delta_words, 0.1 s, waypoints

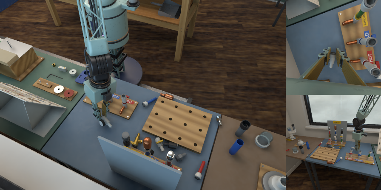R -229 922 573, -14 99 -8, 72 16 67, 24. Base. Camera 977, -2 80 60, 100 2 0

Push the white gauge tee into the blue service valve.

R right 9 up 77 away 24 tipaway 1 cw 10 tipright 4 close 23
